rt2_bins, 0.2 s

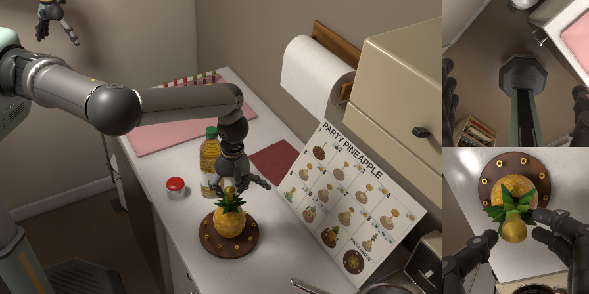R 142 -710 213, 1 0 -100, 58 -82 1, 37, tips 0 -29 145, 23 27 146, 0 26 146, -23 101 130. L 570 124 309, 0 0 -100, 0 -100 0, 126, tips 0 76 145, 23 -74 147, 0 -74 147, -23 -74 147. Base. Camera -616 -944 1113, 69 24 -68, 33 -94 0

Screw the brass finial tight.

0 129 127 129 127 128 210 181 128 128 128 128 128 128 128 128 128 128 128 128 128 128 128 128 128 128 0 128 128 128 128 128 128 128 128 128 128 128 128 128 128 128
